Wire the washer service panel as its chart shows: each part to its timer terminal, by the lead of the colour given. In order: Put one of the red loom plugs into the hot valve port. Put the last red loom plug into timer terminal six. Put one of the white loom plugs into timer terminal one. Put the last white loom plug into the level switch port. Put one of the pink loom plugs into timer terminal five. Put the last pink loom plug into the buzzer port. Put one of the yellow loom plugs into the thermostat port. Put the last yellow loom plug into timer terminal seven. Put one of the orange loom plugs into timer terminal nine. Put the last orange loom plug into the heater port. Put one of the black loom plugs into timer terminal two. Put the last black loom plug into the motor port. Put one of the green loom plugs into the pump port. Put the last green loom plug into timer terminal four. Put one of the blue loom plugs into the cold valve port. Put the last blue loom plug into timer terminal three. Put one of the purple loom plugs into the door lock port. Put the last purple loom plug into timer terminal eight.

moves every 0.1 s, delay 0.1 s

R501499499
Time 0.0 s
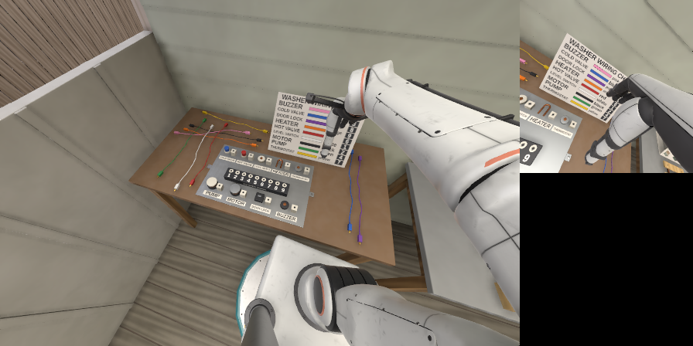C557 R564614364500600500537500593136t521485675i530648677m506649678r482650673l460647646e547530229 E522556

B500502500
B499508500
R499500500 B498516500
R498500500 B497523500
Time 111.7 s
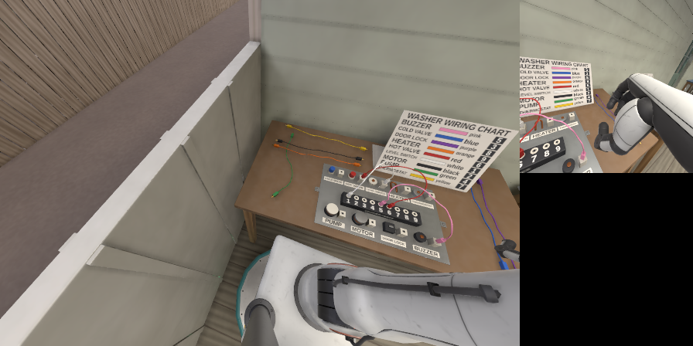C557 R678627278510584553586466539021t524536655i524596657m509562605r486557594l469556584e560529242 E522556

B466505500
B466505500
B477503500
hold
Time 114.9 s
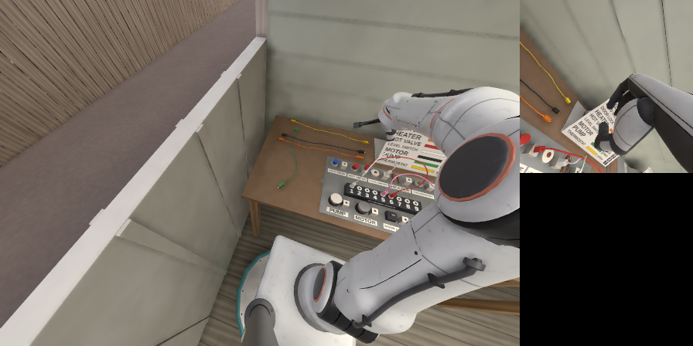C557 R637628389554584504527479594021t524537655i524596657m509562605r486557594l469556584e558532265 E522556

R518542536489504491500
R517544533489504492500
R517544531490504492500
R516544530492505492500
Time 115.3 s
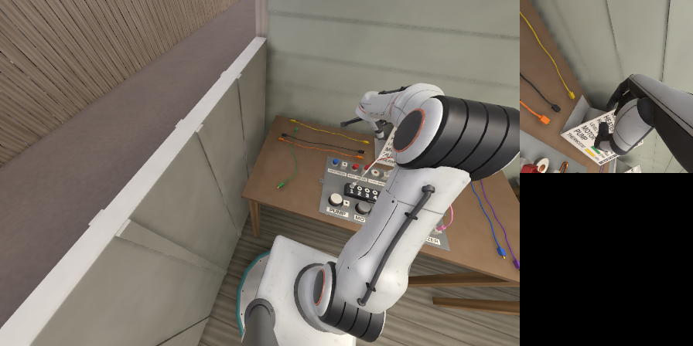C557 R643643402562578486531492595021t524537655i524596657m509562605r486557594l469556584e566544291 E522556

R516543529494505493500
R516543528495504493500
R516543527496504494500
R514541524498503495500
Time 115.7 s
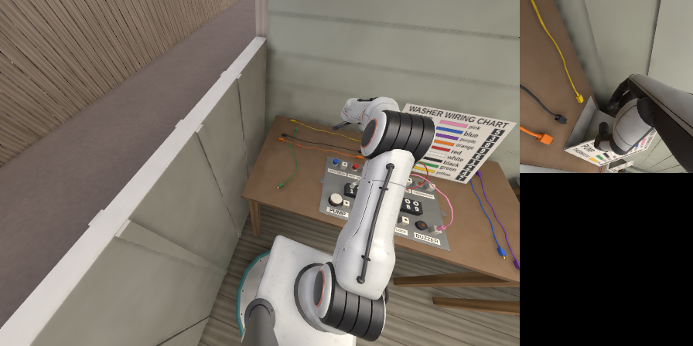C557 R651664416567568471539500592021t524537655i524596657m509562605r486557594l469556584e570565312 E522556

R512536520499502496500
R509529513
R505522507
R503511502
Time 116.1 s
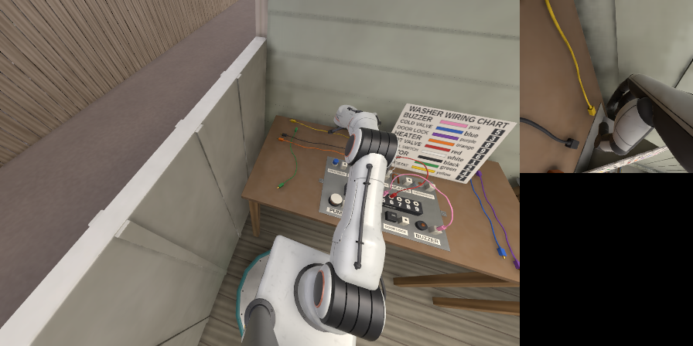C557 R655679423569564466543502590021t524537655i524596657m509562605r486557594l469556584e572586323 E522556

hold
hold
R501500499
R501501499t500504500i500497500
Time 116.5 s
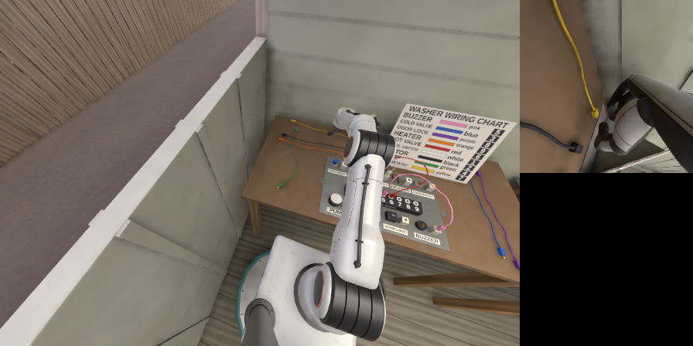C557 R655681424569564467542501591021t524537655i524596657m509562605r486557594l469556584e573589324 E522556

R501507499t500505500i500495500
R502512498i500495500
R502515498i501495500
R501514499t500502500i501495500
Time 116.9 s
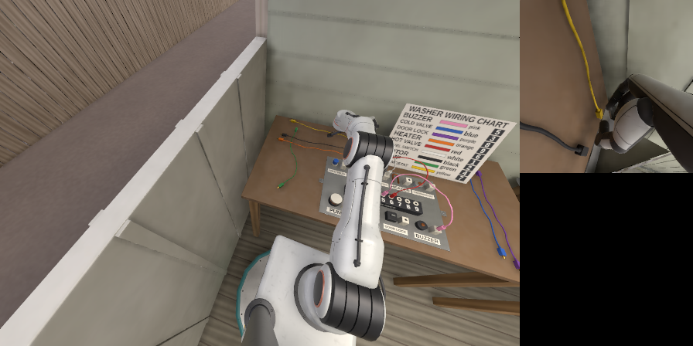C557 R656684424569564467542501591014t524541655i524592657m509562605r486557594l469556584e573591325 E522556

R500510499t500502500i501495500
R500506499t500503500i500495500
R500504499500499500500t500503500i500495500
Rt501504500i501495500
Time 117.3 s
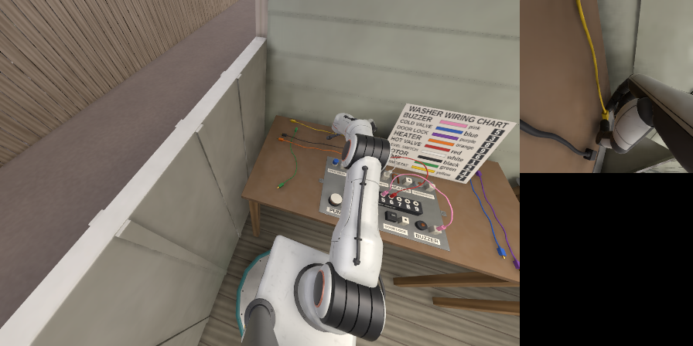C557 R656688424570564468542500591009t524544655i525587657m509562605r486557594l469556584e573594326 E522556

R500504497500500500500t501504500i501494500
Rt501504500
Rt500504500i501494499
Rt500504500i501494499
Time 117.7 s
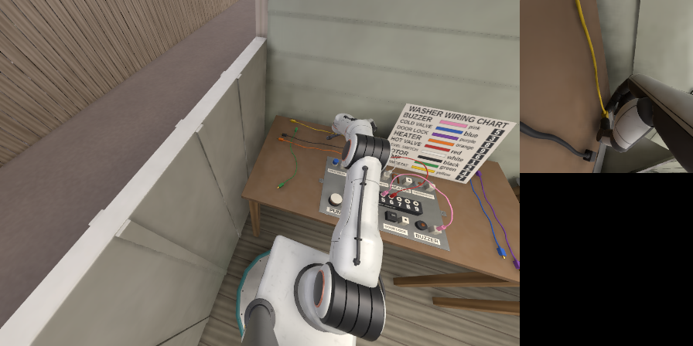C557 R656688425570564469541499591003t524548655i525583658m509562605r486557594l469556584e574594326 E522556

Rt500504500i501494499
R499504496t501504497i501493496m500500499r500500499
R499500496t502514492i503484490m500500496r500500496l501500497
R500495497t504523487i506475484m500499495l501501496
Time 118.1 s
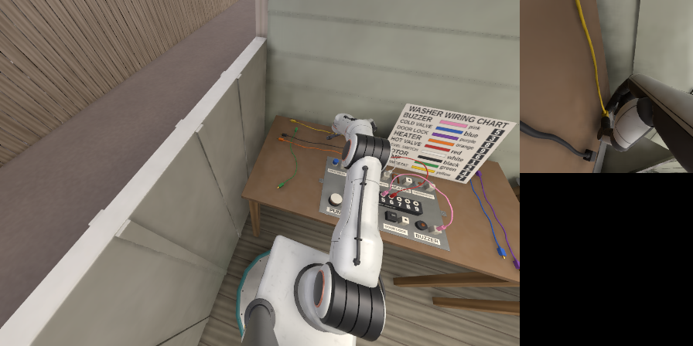C557 R656688425570564469541499591000t524551654i526581657m509561604r486557593l469556584e573593326 E522556

R500485498t504524487m500500495r500500496
R500480498t503521489i505478487m500500495r500500496l501501496
R500486498t502517492i504482490m500500496r500500496
R500495499t502513494i503486493m500500496r500501496l500501497
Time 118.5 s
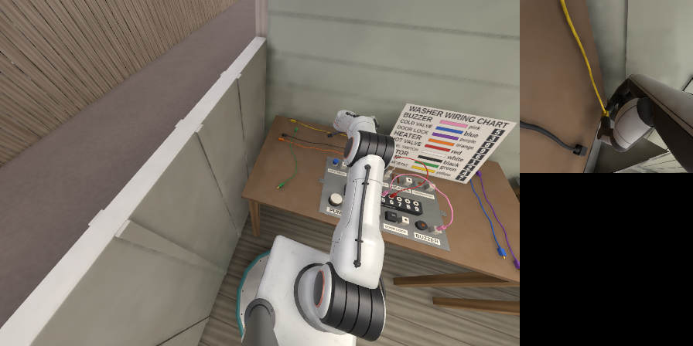C557 R656682424570564469541500591000t524551654i526580657m509561597r486557587l470557579e573590324 E522556

Rt501511495i502488494m500500496r499501496l500501497
Rm500500496r499501496l500501497
Rm500500496r500501496l500501497
hold
